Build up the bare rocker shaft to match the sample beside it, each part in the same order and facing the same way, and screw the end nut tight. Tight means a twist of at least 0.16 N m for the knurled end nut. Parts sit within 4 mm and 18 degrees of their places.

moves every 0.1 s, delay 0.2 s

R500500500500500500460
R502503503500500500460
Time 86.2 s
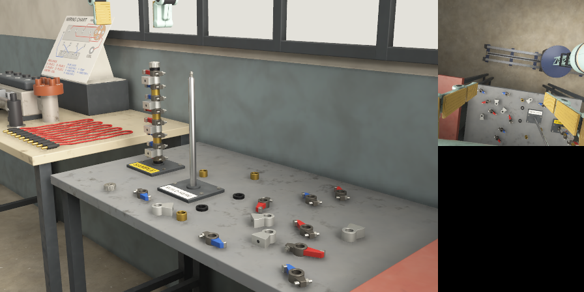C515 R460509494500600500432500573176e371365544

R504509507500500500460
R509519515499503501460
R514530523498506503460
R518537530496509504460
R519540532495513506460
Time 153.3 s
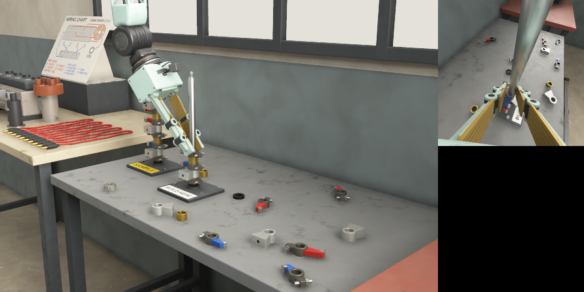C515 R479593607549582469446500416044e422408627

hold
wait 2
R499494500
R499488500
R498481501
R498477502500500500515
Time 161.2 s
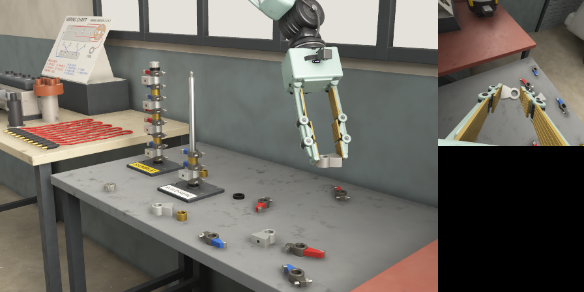C515 R556576539506582444400502491052e452442585

R477478519499527502500
R477478519500527502500
R477479520500527503500
R476479520500528503500
R476479520500528503500
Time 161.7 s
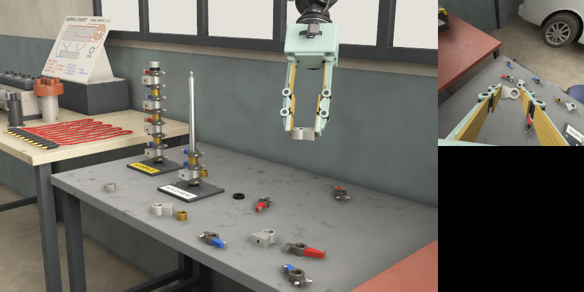C515 R545565548482582446406502534052e453445588

R475479520501527502500
R476481520501527502500
R475480521501527503500
R476480521501527503500
R475480521501528502500
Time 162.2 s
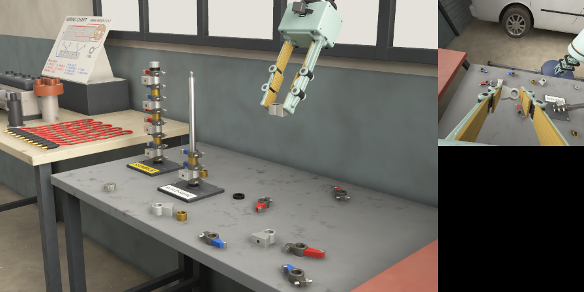C515 R532553559459583461433502574052e454447587

R475481520502528502500
R475481521502527502500
R475482522503527502500
R475482522502527502500
R475482521502528501500
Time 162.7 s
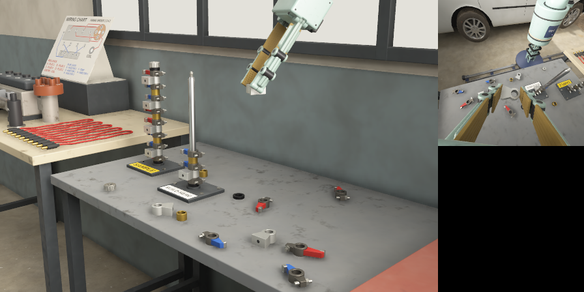C515 R519543570446583485476502597052e452440582

R475482523503528501500
R475483522503527500500
R475484522502527500500
R474485523502527500500
R473487524502527500500
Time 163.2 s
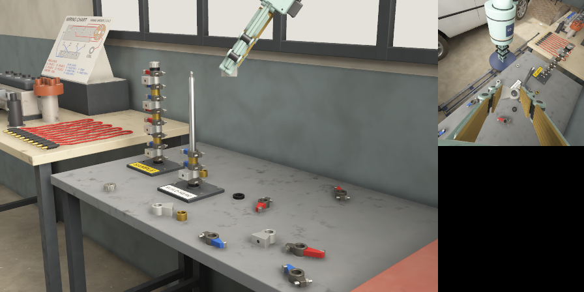C515 R504533582446582516529501596052e439418574

R472489525502526500500
R469494527501523500500
R468499528501519500500
R472505525501512500500
R478509519501505500500
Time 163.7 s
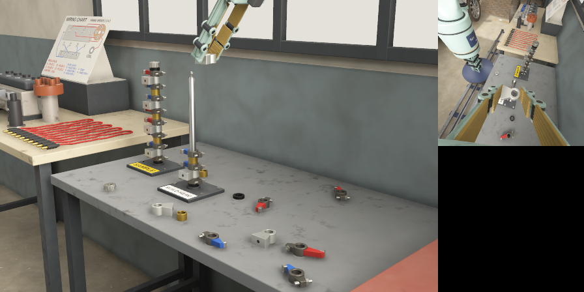C515 R490528594457582537566500575052e424400571

R486509513
R492507507500500501500
R497503503
hold
hold
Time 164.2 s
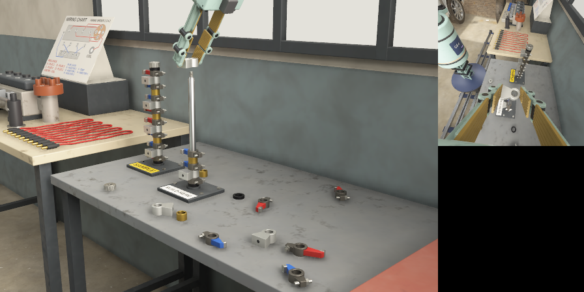C515 R480532603462582543574499567052e417392573

hold
R500504500
R499508500
R499512501
R500512500
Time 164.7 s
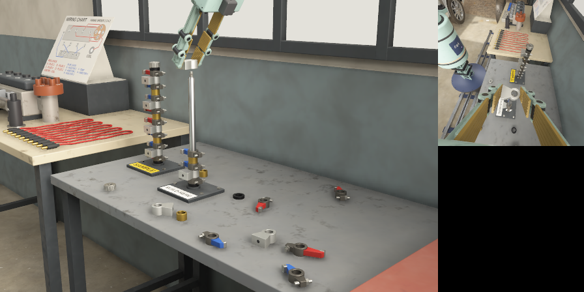C515 R479534604462582543574500567052e418393573

R501512500
R501513500
R500517500
R500523500
R500532500
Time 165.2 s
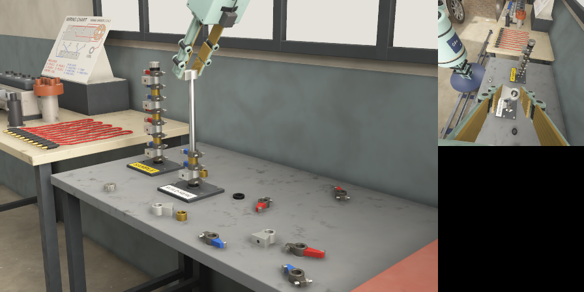C515 R479542604461582543574500567052e422397573

R500538500
R500542500
R500543500
R500544500
R500543500
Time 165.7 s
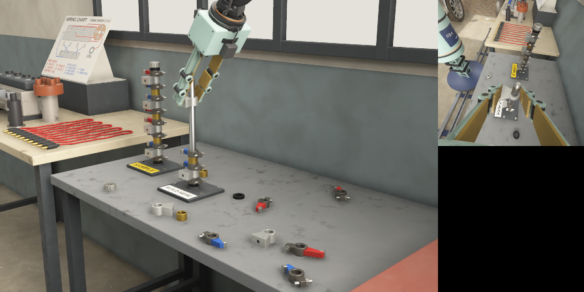C515 R479560604461581543574500568052e429405573

R500542500
R500540500
R500533500
R500524500
R500515500
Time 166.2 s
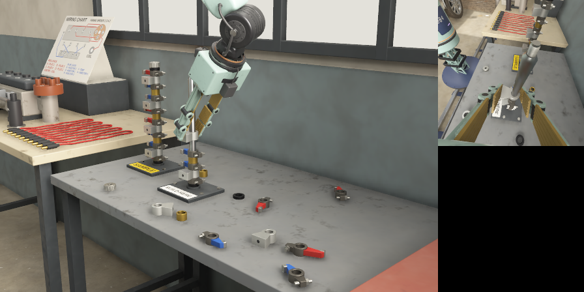C515 R479585604461581543574500568052e441422572

R501508500
R500503500
hold
hold
R500501500500500500517
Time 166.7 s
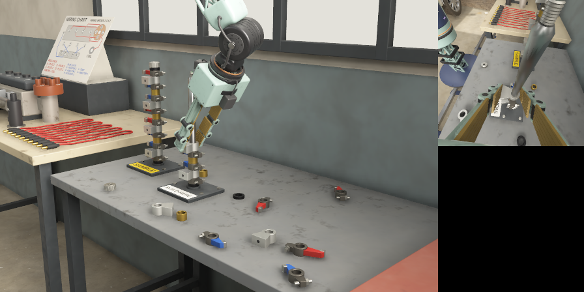C515 R479589604462582543574500567052e443424572

hold
hold
hold
hold
hold
hold
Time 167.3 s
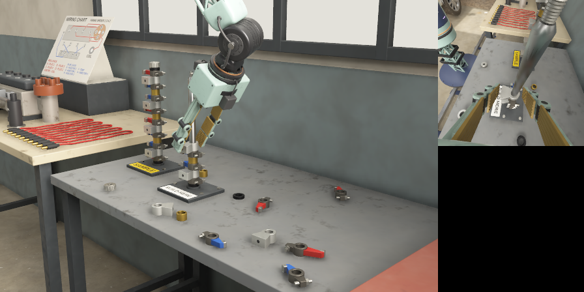C515 R479589604462582543574500567069e443424572

hold
R501494499
R503488497
R506483494
R510482490500500500477
R517482482
R524486475500501501500
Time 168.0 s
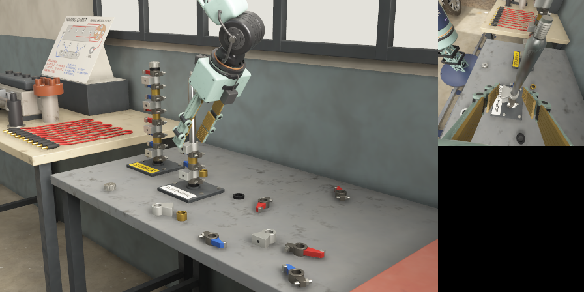C515 R480585602462582543574499567069e441421571

R535495473500505501500
R544503475500509501500
R548508481501514500500
R550511485501518499500
R551512487500520499500
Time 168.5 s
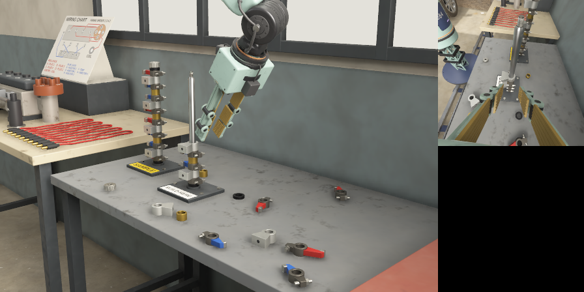C515 R499580589465582545580501560046e445430561

R552514489500521498500
R551514491501521498500
R552514492501522497500
R553515492500522497500
R552515492500522497500
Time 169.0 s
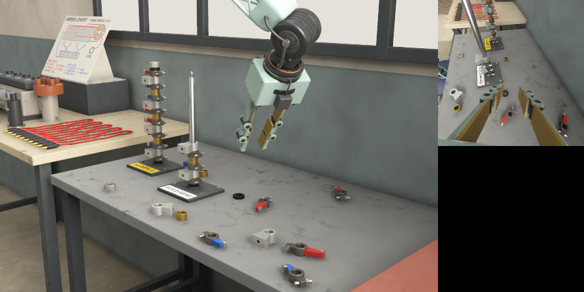C515 R526586583482582555596502529046e451445553

R552516493500522497500
R552518495500522497500
R551520497500522497500
R550521499500521497500
R547522501500519496500
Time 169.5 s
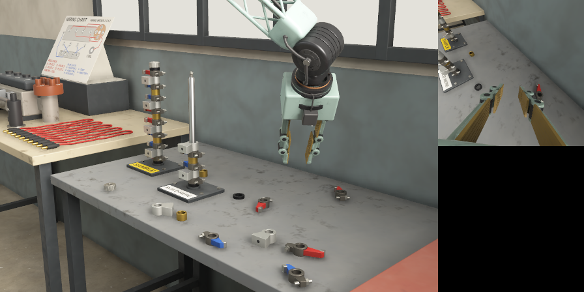C515 R554594580502582557600503492046e456460550

R542523504500516496500
R532522506500511497500
R522520507500507497500
R513515507
R507510506
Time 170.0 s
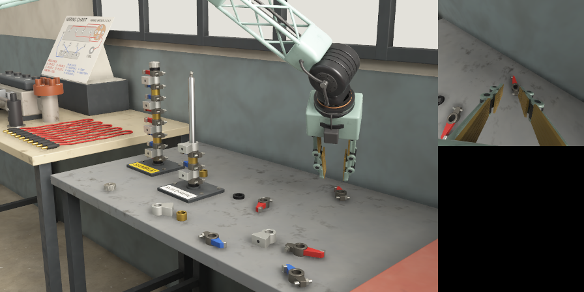C515 R575606581516582555595503468046e461477553

R503506504
hold
hold
hold
R501505503
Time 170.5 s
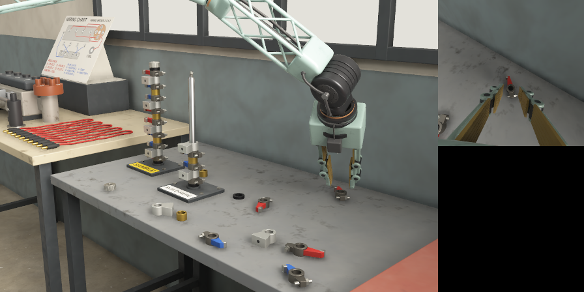C515 R577609583520582554594501465046e462478554

R502510506
R504517511
R506520513
R505518511
R503512507
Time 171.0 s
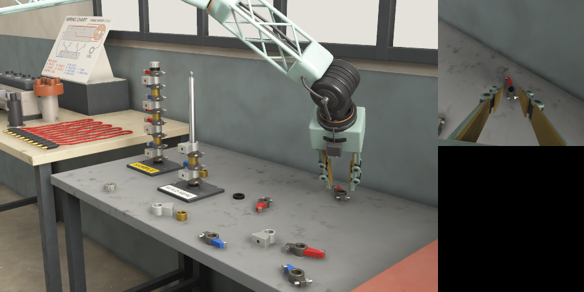C515 R578613586520582554594501465046e463482556

hold
hold
hold
hold
R500500500500500500475
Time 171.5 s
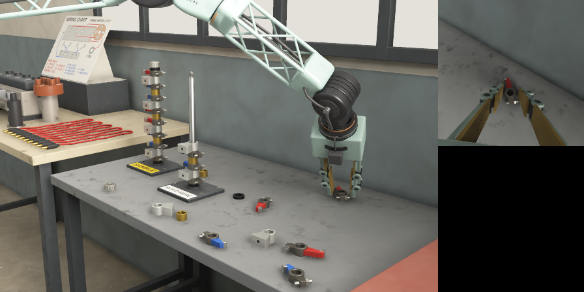C515 R580618589520582554594500465046e464487558

R500500500
hold
hold
hold
hold
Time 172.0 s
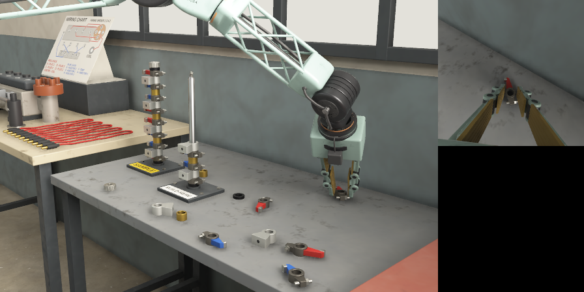C515 R580618589520582554594500465028e464487558

R500499500500500500490
R500494500500500500490
R500486500
R499474500
R498465500499499500500
R494457501499497501500
